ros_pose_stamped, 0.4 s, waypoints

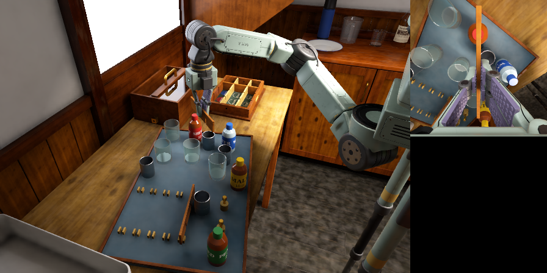R 710 105 168, 0 0 -100, -52 -85 0, 5. Base. Camera 251 775 665, 45 -67 -59, -83 -55 -1
pose: {position: {x: 0.7097, y: 0.1054, z: 0.1678}, orientation: {x: -0.962, y: 0.272, z: 0.000, w: 0.001}}
gripper: {position: 0.0052}
base: {forward: 0.0000, left: 0.0000, turn_left: 0.000}

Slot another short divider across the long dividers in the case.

pose: {position: {x: 0.7375, y: -0.0399, z: 0.1548}, orientation: {x: -0.991, y: 0.132, z: 0.001, w: 0.001}}
gripper: {position: 0.0000}
